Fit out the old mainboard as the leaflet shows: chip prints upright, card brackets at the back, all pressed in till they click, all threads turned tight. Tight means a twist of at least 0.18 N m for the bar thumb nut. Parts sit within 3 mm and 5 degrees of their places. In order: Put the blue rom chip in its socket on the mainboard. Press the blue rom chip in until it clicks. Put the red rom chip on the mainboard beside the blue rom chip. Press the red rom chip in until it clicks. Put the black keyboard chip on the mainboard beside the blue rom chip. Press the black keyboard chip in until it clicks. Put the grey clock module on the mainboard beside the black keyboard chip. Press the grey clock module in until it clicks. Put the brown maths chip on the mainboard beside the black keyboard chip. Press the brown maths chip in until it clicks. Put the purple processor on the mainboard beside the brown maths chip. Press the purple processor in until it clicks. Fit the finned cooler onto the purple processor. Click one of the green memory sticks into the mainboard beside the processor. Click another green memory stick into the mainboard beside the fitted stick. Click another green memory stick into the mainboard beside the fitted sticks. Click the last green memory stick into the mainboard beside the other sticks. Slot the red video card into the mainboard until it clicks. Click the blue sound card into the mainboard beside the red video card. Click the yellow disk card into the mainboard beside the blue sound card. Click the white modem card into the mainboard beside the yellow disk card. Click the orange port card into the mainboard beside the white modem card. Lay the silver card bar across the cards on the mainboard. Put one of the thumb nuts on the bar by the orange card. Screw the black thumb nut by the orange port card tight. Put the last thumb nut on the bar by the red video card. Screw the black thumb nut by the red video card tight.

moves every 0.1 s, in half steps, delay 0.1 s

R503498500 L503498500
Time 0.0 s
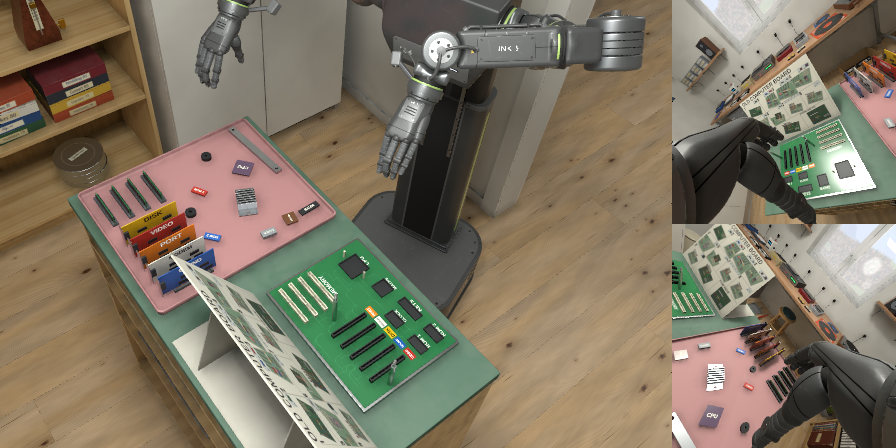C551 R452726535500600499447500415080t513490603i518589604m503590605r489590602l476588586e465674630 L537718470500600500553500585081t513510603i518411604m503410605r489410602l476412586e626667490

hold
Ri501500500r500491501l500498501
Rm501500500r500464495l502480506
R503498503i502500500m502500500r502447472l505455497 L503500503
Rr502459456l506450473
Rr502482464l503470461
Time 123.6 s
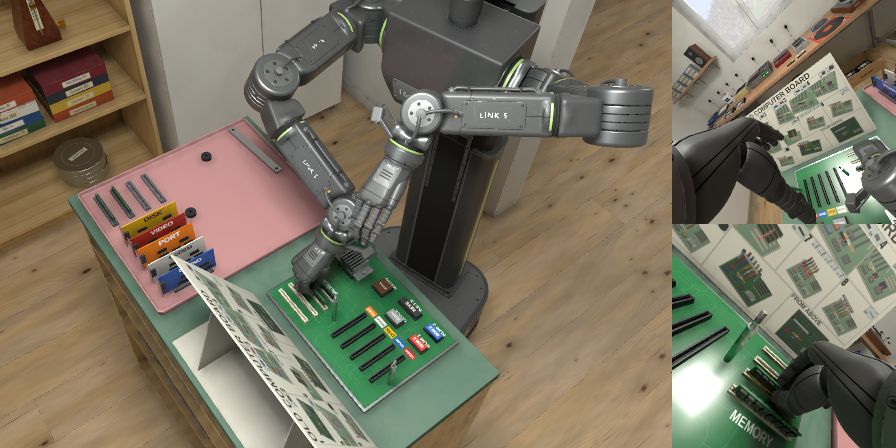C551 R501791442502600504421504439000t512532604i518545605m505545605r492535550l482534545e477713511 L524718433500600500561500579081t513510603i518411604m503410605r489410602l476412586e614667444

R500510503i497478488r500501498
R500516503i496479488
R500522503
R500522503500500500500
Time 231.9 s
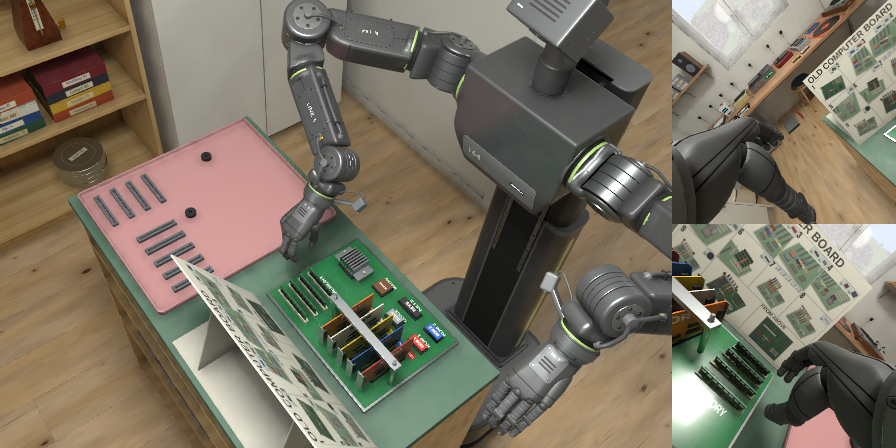C551 R491774459500600499427499432036t512515605i520563605m505563605r492533556l482532550e494702545 L571716351500600500579500561081t513510603i518411604m503410605r489410602l476412586e662692378

R409522636500486500500e551548655
R409520636500486500500e559546640
R409520636500486500500e563538620
R409520636501486502500
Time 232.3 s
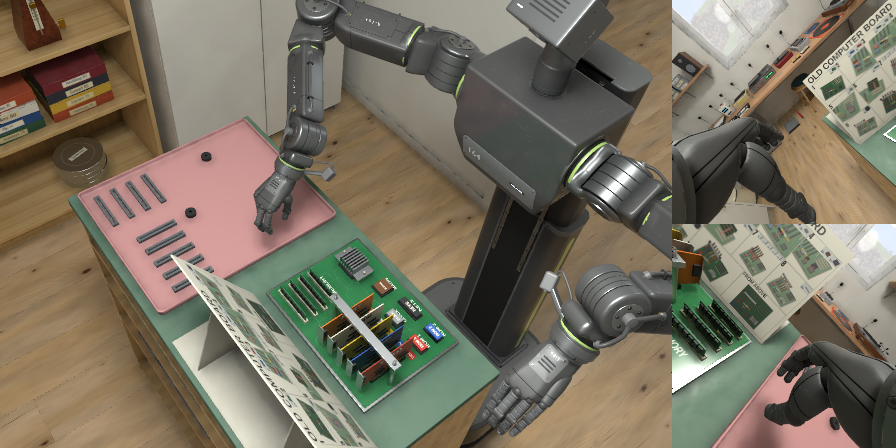C551 R476778480501600499432500426036t512515605i520563605m505563605r492533556l482532550e502709569 L571716351500600500579500561081t513510603i518411604m503410605r489410602l476412586e662692378

R409520636501486502500
R409520636501486502500
R409520636501488502500
R409520636501488502500
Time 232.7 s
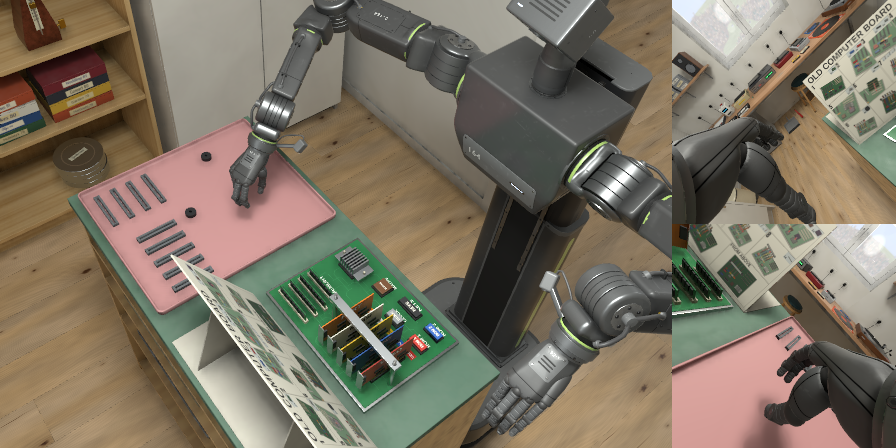C551 R462781501501600499438500421036t512515605i520563605m505563605r492533556l482532550e511713581 L571716351500600500579500561081t513510603i518411604m503410605r489410602l476412586e662692378

R409520636501488502500
R409518636501488502500
R409518633501490502500
R411518632500490503500
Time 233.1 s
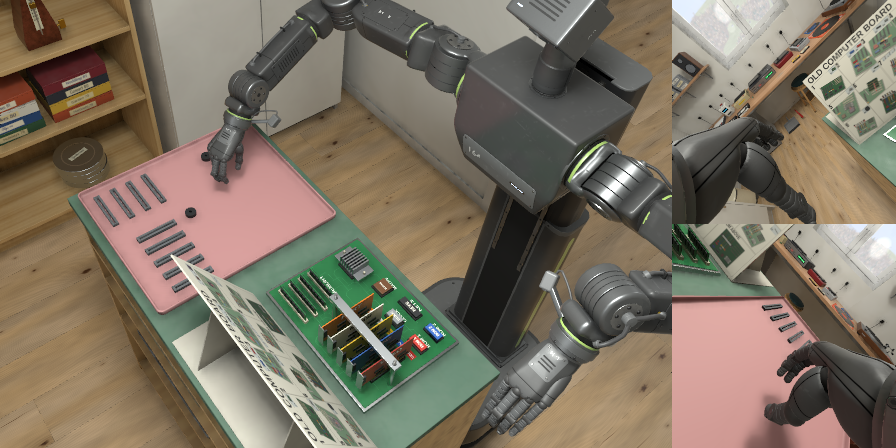C551 R447785521501600500443501418036t512515605i520563605m505563605r492533556l482532550e514714584 L571716351500600500579500561081t513510603i518411604m503410605r489410602l476412586e662692378

R414520626500492503500
R426524607
R444526581500496503500
R467520550
